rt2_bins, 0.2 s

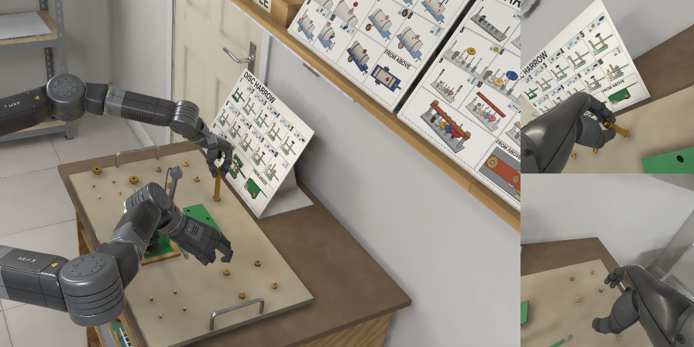R 561 -244 159, 30 30 -91, 71 -71 0, 69, tips 15 5 124, 24 89 126, 6 89 125, -10 40 66, -21 39 60. L 744 91 118, 1 -5 -100, -98 -18 0, 7, tips 15 -35 125, 25 -56 126, 6 -57 125, -10 -40 59, -21 -40 53. Base. Camera 64 -1255 1157, 43 70 -56, 88 -46 9

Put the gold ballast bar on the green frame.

0 128 128 128 128 128 128 72 128 128 128 128 128 128 128 128 128 128 128 128 128 128 128 128 128 136 128 128 128 255 129 128 128 128 128 128 128 128 128 128 128 128 128 127 127 128 128 128
